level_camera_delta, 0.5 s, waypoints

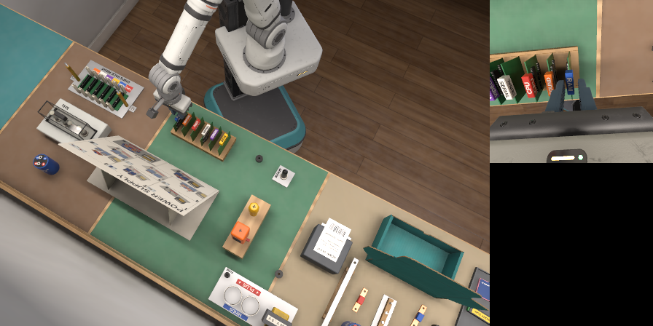R -228 1155 555, 0 100 0, -87 0 49, 21. Base. Camera 2080, 0 95 31, 100 0 0

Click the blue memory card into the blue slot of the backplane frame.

R500516500500500500479 B500500500
